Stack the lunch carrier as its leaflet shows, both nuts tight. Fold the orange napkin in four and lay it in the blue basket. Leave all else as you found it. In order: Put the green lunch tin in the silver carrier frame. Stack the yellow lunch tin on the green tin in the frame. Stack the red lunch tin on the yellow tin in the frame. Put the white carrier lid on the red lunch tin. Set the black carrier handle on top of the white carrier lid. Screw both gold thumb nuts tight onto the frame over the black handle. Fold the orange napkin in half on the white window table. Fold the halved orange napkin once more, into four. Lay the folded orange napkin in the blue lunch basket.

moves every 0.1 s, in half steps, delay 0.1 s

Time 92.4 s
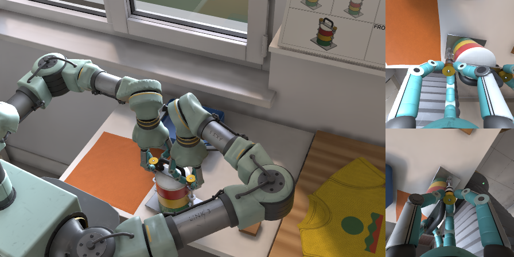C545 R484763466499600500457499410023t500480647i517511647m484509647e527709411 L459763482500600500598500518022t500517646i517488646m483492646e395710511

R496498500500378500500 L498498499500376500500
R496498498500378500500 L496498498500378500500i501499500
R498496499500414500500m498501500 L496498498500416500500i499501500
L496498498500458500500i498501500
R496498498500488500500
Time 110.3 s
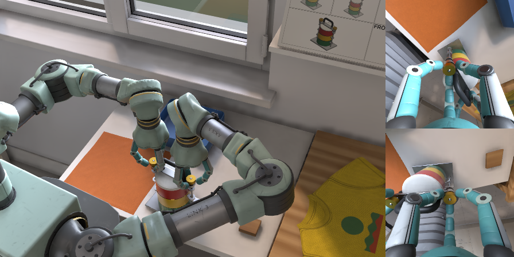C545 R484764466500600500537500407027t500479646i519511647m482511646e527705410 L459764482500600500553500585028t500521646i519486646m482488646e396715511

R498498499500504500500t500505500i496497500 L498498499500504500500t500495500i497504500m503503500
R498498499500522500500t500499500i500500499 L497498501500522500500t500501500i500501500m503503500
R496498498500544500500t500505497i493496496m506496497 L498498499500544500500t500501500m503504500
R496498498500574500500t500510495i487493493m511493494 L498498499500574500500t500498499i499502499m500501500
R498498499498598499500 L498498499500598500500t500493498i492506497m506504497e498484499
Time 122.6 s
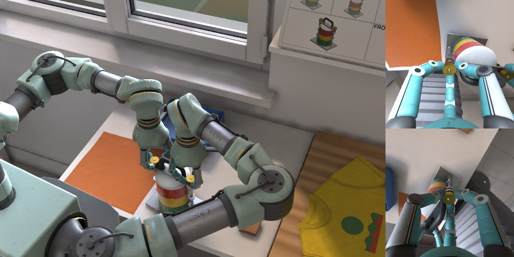C545 R484764466500600500447500415019t500481646i515509646m486509646e527710411 L459764482499600500600501506019t500518645i516489646m487493646e395708511

R498496499500470500500t500499500i501500500m500501500 L501496498500470500500t500501500i501500500m499500500
R498498499500434500500t500498500i502501500m498501500 L499496497500434500500t500502500i502499500m498499500
R498498499500400500500t500497500i503501500m498502500 L499498497500398500500t500502500e504532502
R498498499500378500500 L497498496501376498500
R496496498500378500500 L496498498500378500500
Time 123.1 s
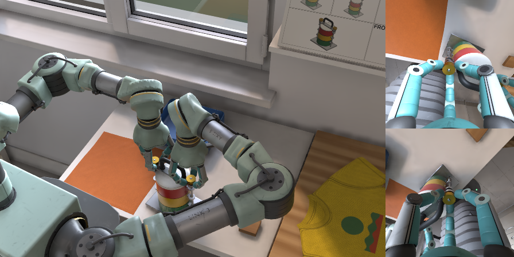C545 R485764466500600499490499400026t500478647i517510646m483511647e527707410 L459764482500600500586500551025t500521646i519488647m485492646e396712511

R496496498500414500500t500501500 L496498498500416500500
Rt500501500i501500500m498500500 L496498498500458500500
R496498498500488500500
hold
hold
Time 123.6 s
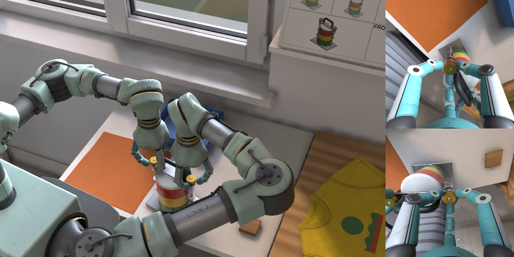C545 R484764466500600499538499407028t500478647i519511647m481512647e526704410 L459764482500600500553500585025t500522646i518488647m485491646e396714511

Lt500499499m499501500
Rt500499500
Lt500498499
Lm498501500
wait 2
R496498500500502500500t500504500i496498500m505497500 Lt500502501i496504500m502501501
R496498500500506500500 L498498499500506500500t500503501
R496498498500522500500t500505500i496497500m505497500 L498498499500522500500m503501501
R496498498500542500500t500503500i500500499m505497500 L498498499500544500500i500500499m504502500
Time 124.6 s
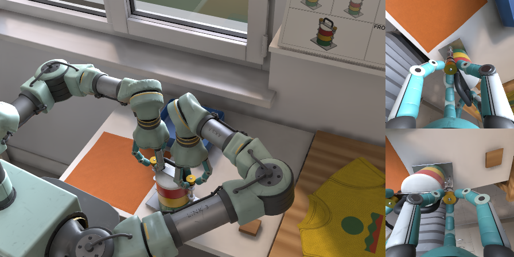C545 R484764466500600499533499406022t500480647i517510647m485510647e526705410 L459764482499600500557500582024t500524646i516490647m486492647e396714511

R496498498500572500500t500503499i495497498m504497498 L498498499501574498500i499502499m501500500
R498500499500598500500t500508496i488494494m509493494 L497498501500598500500t500495498i492506496m506503496
R498498499501614498500t500510495i486493493m510492493 L497498501500612500500t500490496i486509493m512506493e496480500
R498498499499612497500i488494494 L499496502498610499500t500487495i483512490m515508491
R498498499498578499500t500510495i489493494 L500496500498578499500t500490496i484513490
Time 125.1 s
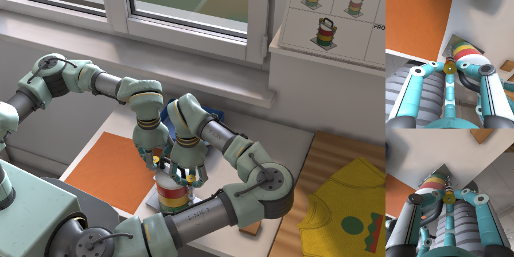C545 R484764466500600500462500408019t500481647i515509646m487509646e527709411 L459764482499600500597501524017t500520645i513488646m490496645e396709511

R498496499500538500500t500510496i490494495 Li485514491m513505493
R499496497 Li486515491
L500496496501502498500i488516491m514504492
Lm515504492
hold
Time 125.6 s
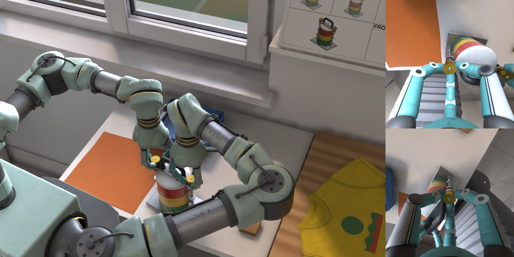C545 R484764466500600500447500415019t500481647i515509646m487509646e527710411 L459764482500600500600500507017t500520645i512487646m489496645e395708511

hold
hold
Li488517491m515503492
R499496497
Ri490493495m509492495
hold
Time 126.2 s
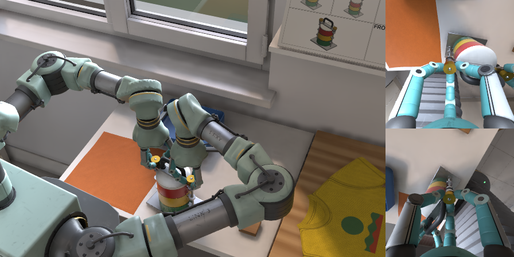C545 R484764466500600500447500415019t500481647i515509646m487509646e527710410 L459764483500600500600500507017t500520645i513488646m490496645e395708511

Rt500511495i489492494m511491494
Rt500513494i487491493m512490492 Li488517490m515502492
Rt500511495i489492494m511491493
R499496497500494500500t500506498i495496498m506495497 L499496497500494500500t500496499i493508496m508501497
R499496497500482500500t500499500i501500500m500500501 L503496499500482500500t500499500i499500500m500501500
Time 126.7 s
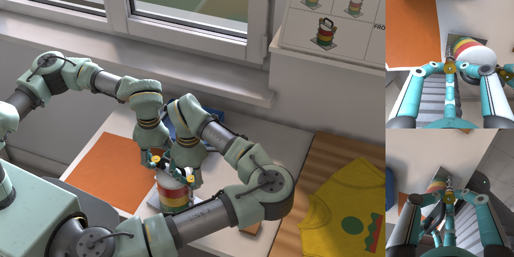C545 R484764466500600500448500415019t500481647i515509646m486508646e527710410 L459764483500600500600500508017t500520645i513488646m490495645e395708511

R499496497500454500500t500498500i501501500m499501500 L503498499500454500500t500501500i501499500m498500500
R498498499500416500500t500498500i503501500m498502500 L502498501500416500500t500502500m498500500
R498498499500386500500t500498499m498502499 L500498500498386499500
R497498501500372500500i502501500 L497498501500372500500e504538502
R496496500500394500500 L496498500500394500500
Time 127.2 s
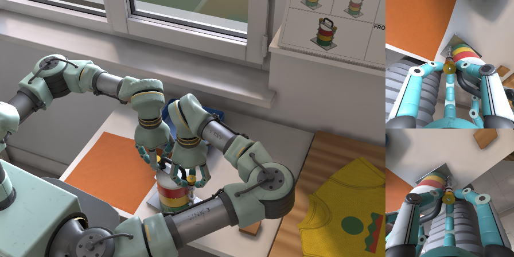C545 R485764465500600499511499401026t500477646i518510646m483510646e527706410 L460764483500600500574500567023t500522645i516486647m487494646e396712511

R497496501500438500500t500501500i501501500m498501500 L496498498500438500500t500499500m501501499
Rm498501500 L496498498500476500500
Lt500497499
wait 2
Lt500496499m501502499
Lt500496498
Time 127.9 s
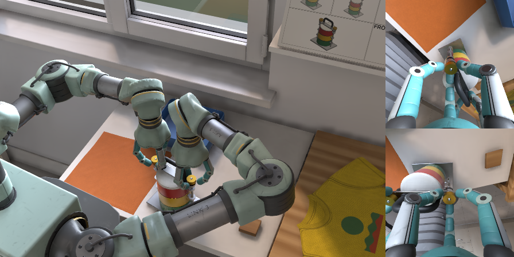C545 R485764466500600499537499407028t500477646i519511646m481511646e527705410 L460764483500600500553500585022t500523646i515487647m487494645e397715511

R494498499
Lt500496498
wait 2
Rt500504500i497498500m503498500 Lt500501501i498505500m498499501
R496498498500504500500i496497500m504498500 L496496498500504500500t500503501i498506500m497498501
R496498498500522500500t500505500m504498500 L496496498500522500500i497505500
R496498498500544500500t500505500i500500499m504497500 L498498499500544500500t500497499i498503498m503501499
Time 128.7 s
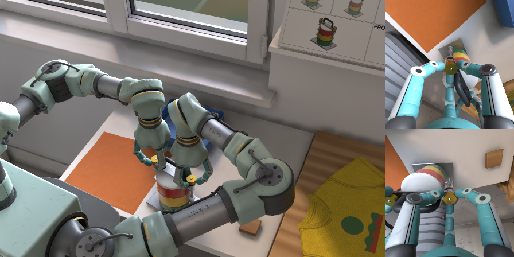C545 R484764466500600499535500406024t500480647i518510647m484510646e527705410 L460764483500600500555500584023t500525646i514490647m486492646e396714511

R496498498500574500500t500500499i500500499m504497500 L500498500501574498500t500492498i492507495m509505496
R496500498498598499500t500503498i494497497m503497498 L499498502501598498500
R498500499498614499500t500507496i488493495m507495495 L499498502501614498500t500493498i492509494m508504496
R500498500499612497500t500511496i486492494m509495494 L500496500500612500500t500493497i490511493m509505495
R498496499501578498500 L500496500500578500500t500492497i489512492m510506495
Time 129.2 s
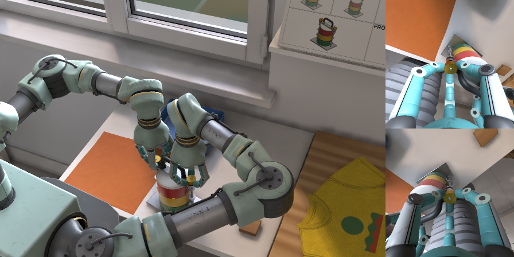C545 R484764466499600499469499405020t500481646i517509646m486508646e527709411 L460764483500600500595500531018t500522646i512488646m489493645e396708511

R499496497 L501496498t500491496i487514491m511507494
Lt500490496
Lm511506493
Rt500511495i486491493m510494495 L498496495498502499500
Rt500512494i484490492m512493494
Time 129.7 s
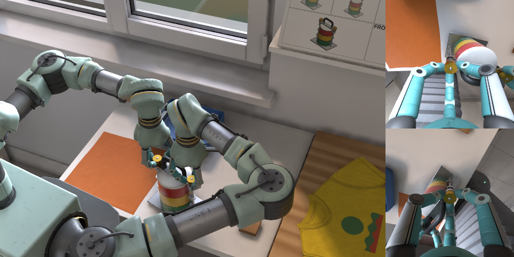C545 R484764466500600500447500415019t500482647i517510646m487508646e527710411 L460764483500600500600500507017t500522646i512489646m490494645e396707511

Rt500514494i483489491m513492493
L498496495500500500500
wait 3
R497496496 Li488514491m511505493
hold
hold
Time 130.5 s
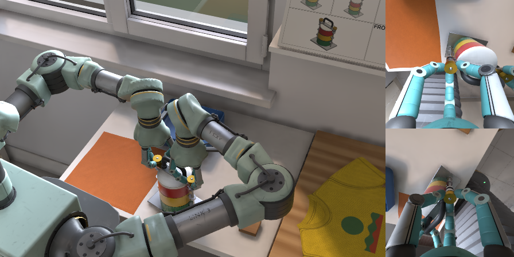C545 R484764466500600500447500415019t500482647i517509647m487508646e527710411 L460764483500600500600500507017t500522646i512489646m491494644e395707511

R499496497500490500500t500507497i492494496m507496497 L502496496500488500500t500495498i494507496m506503497
R497496496500472500500t500501500i500500501m501500500 L505496498500472500500t500499500i499500500m499500500e508516497
R497496496500436500500t500499500i501501500m499501500 L505496498500436500500t500502500i501499500m498499500
R496498498500404500500t500498500i503501500m498502500 L503498499500404500500
R498498499499382502500t500498499i503501499m498502499 L500498500500382500500
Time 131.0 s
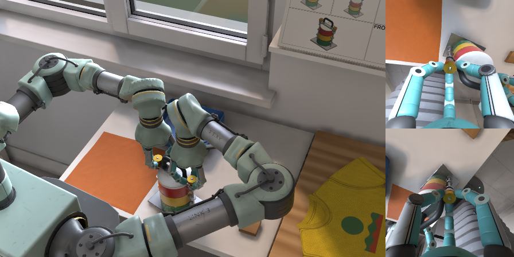C545 R484764465500600500470500405023t500480647i517510647m485508646e527709410 L461764483500600500595500531021t500523646i515487647m489493644e396709510

R497498501499384502500 L498498499500384500500
R497498501500418500500 L496498498500418500500
Rt500499500 Lt500499500
Lm500501500
hold
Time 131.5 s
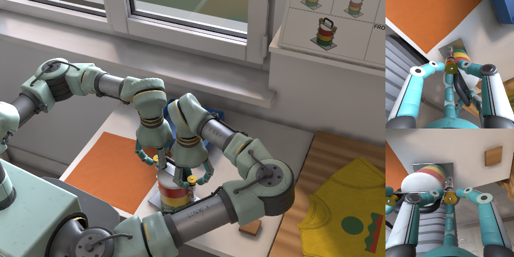C545 R485764466500600499533500406027t500478647i520511646m483509646e527705410 L461764483500600500557500582022t500525646i514488646m488492645e397713510

hold
Lm500501500
Lt500498499
L496498500m501502500
hold
Lt500498499m501502499
Lt500497499
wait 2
Rt500505500i496498500m502499501 Lt500502501i498505501m497499502
R496496498500504500500 L496496500500504500500
R496496498500522500500t500505500i496498500m503499501 L496496500500520500500i500503500m497499502
R496498498500544500500t500506500i500501500m504498500 L496498500501544498500t500495498i497504497m504502498
R496498498500574500500t500501500i500501500m505497500 L498498499501574498500t500491497i493506495m508505496e497492501
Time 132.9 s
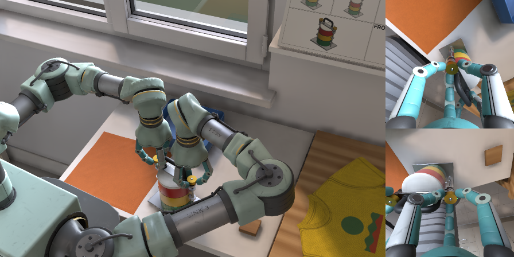C545 R484764466500600500525500403022t500482647i519510647m485509647e527705410 L461764483499600500563500577023t500526647i513490647m485492646e396712511

R496498498500598500500t500504498i494497498m504497498 L498498499500598500500t500494498i495506496m506504497
R499498497498614499500t500508496i486493494m509495495 L499496497500614500500t500494498i495507496m505503497
R499500497498612499500t500512494i482490491m512493492 L499496497500612500500t500493498i493509495m506504497
R499498497500578500500t500511495i485492493m510495494 L501496498499578497500t500492497i491511494m507504496
Rt500512494i484492492m511495493 L500496496498538499500t500490496i489512493m507505496
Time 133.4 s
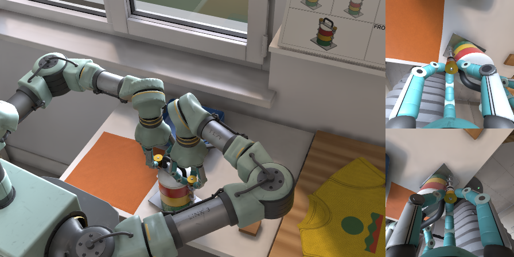C545 R484764466500600499457499410019t500482647i518509647m487507646e527709410 L460764484499600500598500519019t500524646i512489646m490494644e396708510

Rt500513494i482491491m512492493 Lt500488495i490513492m510506494
Ri481491490m512491492 Lt500487494i490514492m512507493
Rt500513494
Rt500510495i486493493m509493494 L499496488500500500500t500490496i492509494m509505495
R496498498500488500500t500503498i495497498m503498498 L503496484500492500500t500496499i498504499m503502499
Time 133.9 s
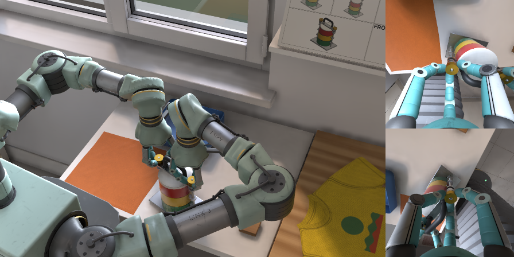C545 R484764466499600500443499418019t500483646i519509647m488508646e527710410 L461764485500600501600500504018t500525646i509490645m489494645e396707511

R496498498500472500500t500499500i501500500m499500500 L508496479497476501500t500501500i501500500m499500500
R496498498500436500500t500498500i502501500m498501500 L508496479497440501500t500502500i501500500m498500500
R496498498500404500500t500497500i503502500m497503500 L506498487498406499500e513530495
R498498499500382500500 L501498494500384500500e507534499
R498496499500384500500 L499498497500384500500t500499500m499499500
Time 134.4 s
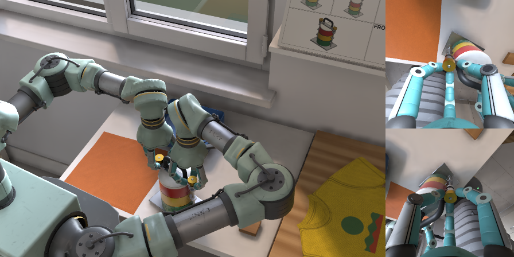C545 R484764465500600499484499401025t500479647i521511647m486510646e527707410 L462764482500600500590500543024t500526646i513486647m488493645e398711509

R497496501500418500500t500499500i499500500m497501501 L498498499500418500500t500497500i498502499
Ri498500500m497501501 L496498498t500496500i504499500m495497501
R496498498 Lt500495500
hold
Lt500494499
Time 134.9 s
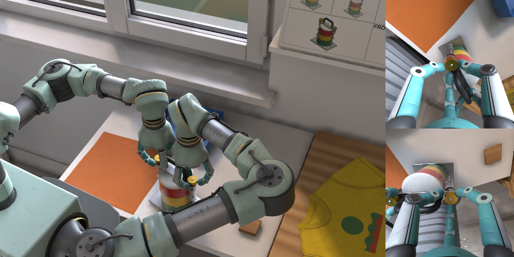C545 R485764465500600499529499404028t500478646i521511647m482511646e527705410 L463764482500600500561500579026t500525647i514488646m484491646e398713509

Rt500504500i495498499m503497500 Lt500497499i499504501m502501501
Rt500505500i494497499 L492500503t500498499i499505501
R496498498500504500500t500505500m504497500 L489502508499506502500t500499499i498504500m503502500
R496498498500522500500t500505500i500500499m504497500 L489502508500522500500i500501500m504502500
R496498498500544500500t500505500m500501500 L494500504500544500500m504502500
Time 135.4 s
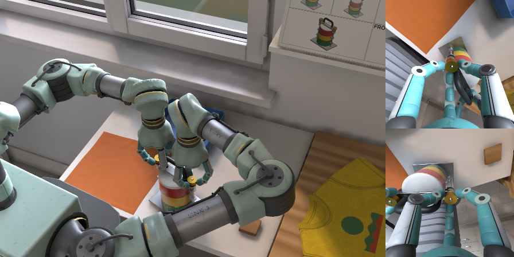C545 R485764465500600499525500403022t500482647i519510647m485509647e527705410 L462764483500600500565500576023t500526647i514490647m486492646e397713510

R496498498500574500500t500503499i494497498m504498498 L496498500500574500500m504502500
R496498498500598500500t500506496i487494495m509495495 L497498501500598500500m504502501
R499498497498614499500t500509495i481492492m513492493 L496498498500614500500m504502501e498484499
R496498498499612497500t500511494i480492491m514492492 L496498498500612500500m504502501
R496498498498578499500t500510495i483493492m512495494 L498498499500578500500t500497499i497505498m503501498
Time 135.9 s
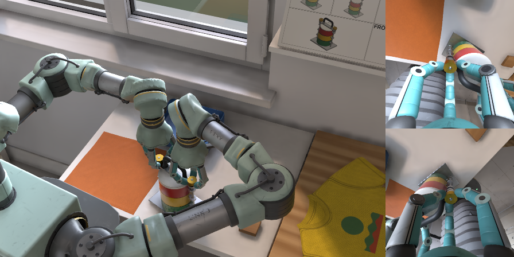C545 R485764465500600499454499411019t500483647i518509647m486507646e527709410 L461764483500600500599500513021t500525647i514487647m491495648e397708510

R496498500500538500500t500512494i482492491m514495493 L498498499498538499500t500491497i492510495m509504494
Rt500513494i480492491m513492493 Lt500485494i486513491m516509489
Lt500484493i484514490m518511488
Ri479493490 Li486514490
Li487514491
hold
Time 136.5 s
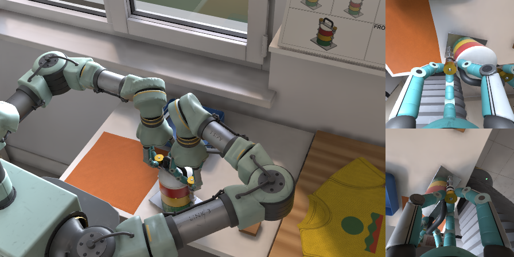C545 R485764466499600499440499420019t500483646i519509647m488508645e527710410 L462764484500600500600500498021t500526647i512487646m489494647e396708510

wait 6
Rt501513494i478494490m512491493 Li487515491
hold
hold
Lm517511489
hold
hold
Li488515492
hold
Li488515491
hold
hold
hold
Rt501513494i478494489m511491494 Lt500483493
hold
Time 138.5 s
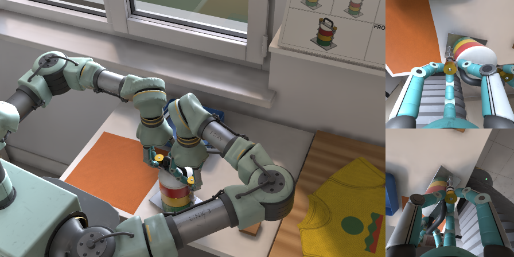C545 R485764466499600499440499420019t500483646i519509647m488508645e527710410 L462764484500600500600500498021t500526647i512488646m489494647e396708510

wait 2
Rt501513493 Li488516491
Rt501511495i482493492m510492495 Lt500486495i489513493m514510491
R496498498501490498500t500505498i492498497m504497498 L501498489500492500500t500494498i496506497m506504496
R496498498501476498500t500499500i500501500m499500500 L506498487500478500500t500501500i501500500m499500500
R496498498500442500500t500498500i501501500m498501500 L507498486499444502500t500502500i501499500m498499500
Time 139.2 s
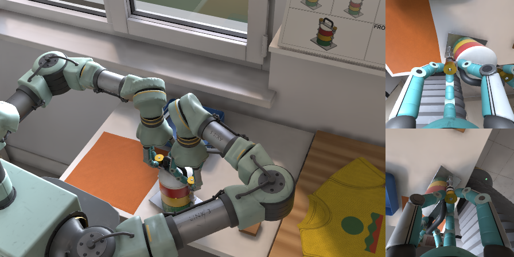C545 R485764465500600499441499419019t500483646i519509647m487508646e527710410 L462764484500600500600500499022t500526647i512487647m489494647e396708510

R496498498502406501500t500497500i502501500m497502500 L505498489497408501500t500504500i501500499m497499500
R498498499502382501500t500497500i502501500 L501498494500382500500t500503500
R498498499502376501500m498502500 L499496497500376500500t500499500
R498496499500408500500 L498496499500408500500t500496500i498502499
R496496498500450500500i499500499m498501500 L498498499500450500500t500494500i502500500m497498500
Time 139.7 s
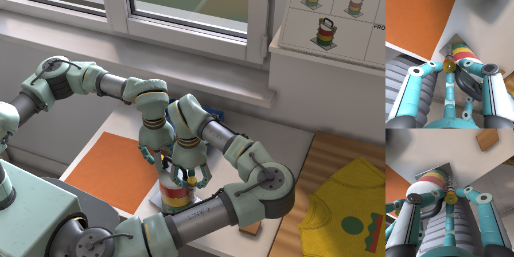C545 R485764465500600500515500401027t500479647i522511647m484510646e527705410 L463764482500600500572500569027t500528647i515486646m487493647e398712509

R496496498 Lt500496500m496498500
L496498498
Lm497500500
Ri498499500m501499500 Lt500499499i500504500m502503499
R495498497500502500500i496498500m503498500 L495496502500502500500i498505500m505504499
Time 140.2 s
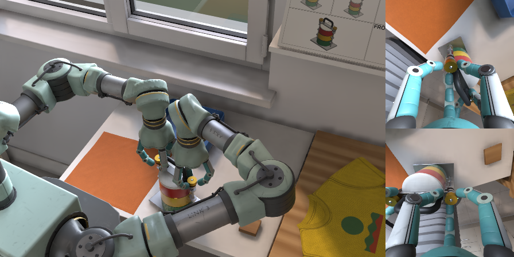C545 R485764465500600500528500404028t500478647i520511646m482511646e527705409 L463764482500600500562500578028t500524647i517487646m483489647e398712509

R495498497500504500500i496498500m503498501 L496496505500504500500
R495498497500518500500i496498500m500499501 L495496506500518500500t500499500i497503500m505504500
R495498497500538500500t500503499i497499499m501499499 L496496505500538500500i501501500m505504499
R496498498498570499500t500507497i492497496m506496496 L496496503501568498500m505504499e497494501
R496498498498596499500t500511495i486494493m512493493 L497498501501594498500t500498499i498503499m502502499
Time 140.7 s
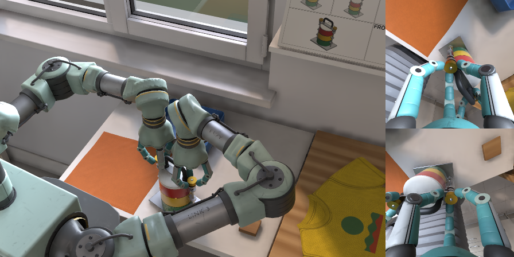C545 R485764465500600500507500400023t500481646i519508647m484509646e527706410 L462764483500600500578500563022t500524647i517488647m490493647e398711510

R496496500500614500500t500512495i483492491m514492492 L497498501500612500500t500493498i491507496m507505496
R496496500500616500500t500510496i483493491 L497498501500616500500t500489495i485511492m513508491
R496496500500586500500t500509496 L498496499498586499500t500488495i483514490m516509490
R496496500500546500500i482494491 L499496497499546497500i487516491
Ri482495492 Li493517493m519506490
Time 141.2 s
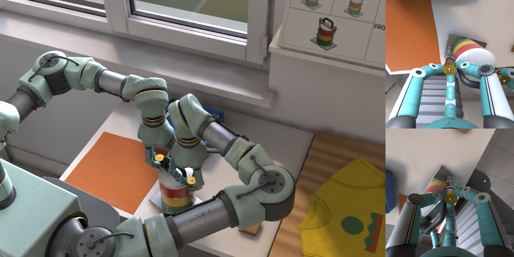C545 R485764465499600499440499420020t500483645i519506646m488510645e527710410 L462764484500600500600500498020t500522646i509485645m487496647e397707510

Ri481496492m510490494 Li495518494m520505489
Li496518494
Ri480497491m509489494 Li496519494
Lm520505489
R496496500501502498500 Li495519493
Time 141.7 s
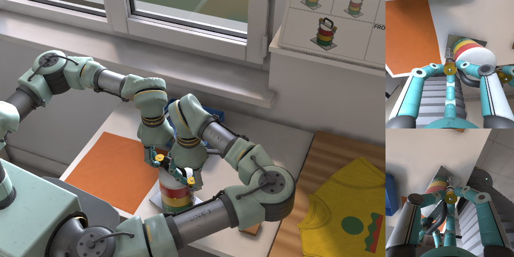C545 R485764465499600499439499420020t500483645i520506646m488510645e527710410 L462764485500600501600500497020t500523647i511487646m488495647e396707510

Ri480498491m509489494 Lt499487494m520507489
Lt499486494m519508489
Lt499486494i491516492m518510489
R496498498500500500500i479498491m508488494 L496498498500500500500t499486494m517512489
Lt499486494i489514492m517513489
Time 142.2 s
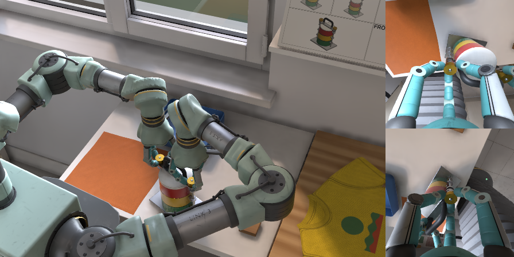C545 R485764465500600499439499421019t500483645i519507646m487509645e527710410 L462764485500600501600500497021t500523647i515490647m490491647e396707510

Lt499486494m516514489
Lt499486494i489512493
Lt499486494m516513489
Lt499486494i490511493
Lt499486494
